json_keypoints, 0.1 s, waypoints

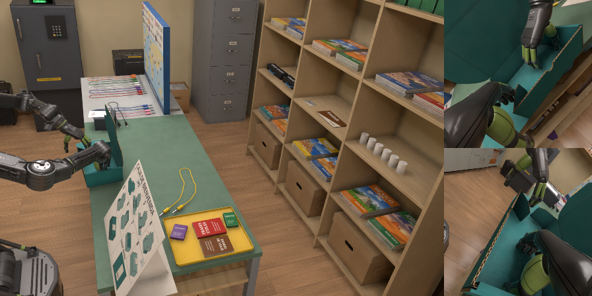R 528 -41 867, 1 1 -100, 1 100 1, 68, tips 17 3 124, 21 87 125, 4 86 125, -12 88 121, -27 90 109. L 440 128 905, -1 -1 -100, -97 25 1, 80, tips 15 1 124, 21 -95 125, 4 -94 125, -12 -95 121, -27 -92 108. Base. Camera 480 -1515 1899, 35 78 -52, 93 -36 7
{"right": {"points": [527.1, -42.3, 986.5, 527.6, -85.1, 866.1, 528.5, 3.0, 867.0], "thumb": [16.5, 3.4, 123.8], "index": [21.2, 87.3, 125.1], "middle": [4.1, 85.7, 124.7], "ring": [-12.5, 87.6, 121.2], "little": [-27.4, 89.8, 109.0]}, "left": {"points": [441.2, 128.2, 1025.4, 391.3, 140.4, 905.8, 488.5, 114.8, 905.0], "thumb": [15.1, 0.6, 124.5], "index": [21.3, -95.4, 125.4], "middle": [4.0, -94.4, 125.4], "ring": [-12.3, -94.8, 121.4], "little": [-27.3, -92.0, 108.1]}, "base": [0.0, 0.0, 0.000]}

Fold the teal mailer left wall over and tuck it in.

{"right": {"points": [526.2, -45.6, 971.9, 526.0, -85.9, 851.3, 526.4, -1.4, 852.6], "thumb": [14.6, 7.4, 124.8], "index": [21.2, 86.1, 125.2], "middle": [4.0, 86.6, 125.5], "little": [-27.2, 90.0, 109.3]}, "left": {"points": [415.3, 216.7, 1025.8, 375.5, 223.3, 902.2, 473.5, 203.6, 910.3], "thumb": [15.1, 0.3, 124.3], "index": [20.7, -94.2, 125.3], "middle": [4.0, -93.9, 125.3], "ring": [-12.4, -94.6, 121.4], "little": [-28.2, -95.4, 106.4]}, "base": [0.1, 0.0, 0.000]}
